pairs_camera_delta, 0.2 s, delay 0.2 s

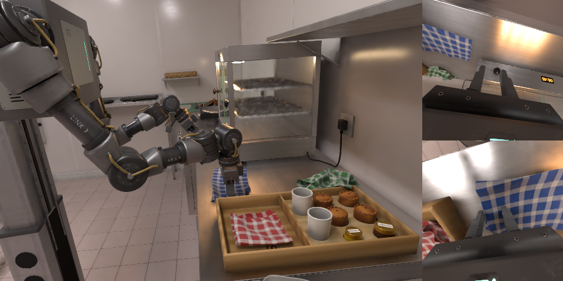R 65 185 869, 7 94 33, -7 -33 94, 38. L -38 -10 1150, 64 72 27, -7 -30 95, 33. Base. Camera 456, -7 -95 -30

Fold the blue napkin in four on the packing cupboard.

R: position x=+0 y=-1 z=+7 rotation rx=+0.2 ry=-0.2 rz=+0.0 grip=-9 | L: position x=+0 y=+0 z=+0 | base forward=+0 left=+0 turn_left=+0.0
